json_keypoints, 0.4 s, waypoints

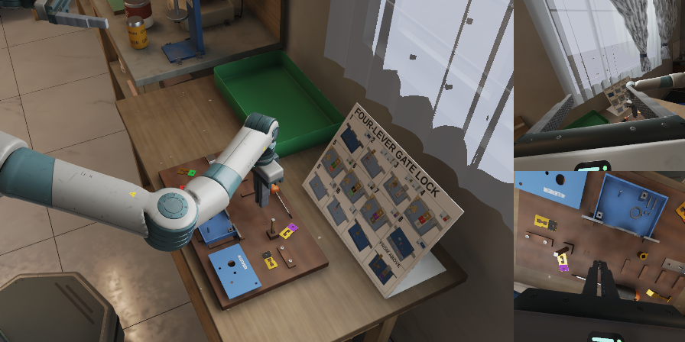R 620 -539 68, 1 -1 -100, 23 97 -1, 8. L 557 -101 512, 56 -83 -7, -83 -55 -12, 128. Base. Camera -51 -1135 1125, 51 47 -72, 67 -74 0
{"right": {"points": [618.6, -537.8, 187.7, 616.4, -552.4, 67.8, 622.7, -525.4, 67.6]}, "left": {"points": [490.5, -1.7, 520.8, 496.1, -141.4, 503.1, 618.7, -60.3, 520.6]}, "base": [0.0, 0.0, 0.000]}

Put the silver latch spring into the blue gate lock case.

{"right": {"points": [541.3, -445.9, 192.9, 537.5, -455.1, 72.8, 544.5, -435.8, 72.9]}, "left": {"points": [489.4, -1.9, 521.4, 495.1, -141.6, 503.7, 617.7, -60.4, 521.1]}, "base": [-0.1, 0.0, 0.000]}
